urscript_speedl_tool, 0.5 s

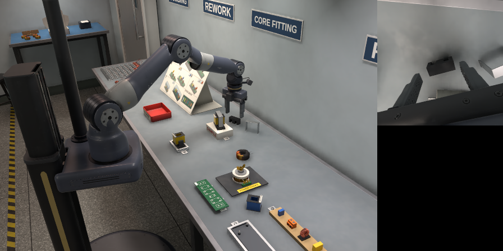R 179 718 1462, 0 100 1, 72 0 -70, 73. Base. Camera 771, -3 47 88, 100 6 0

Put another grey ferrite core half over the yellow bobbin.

speedl(in_tool([-0.001, 0.005, 0.058, 0.00, 0.00, 0.00]), a=5)
rq_move(87)
set_base([0.000, 0.000, 0.000])
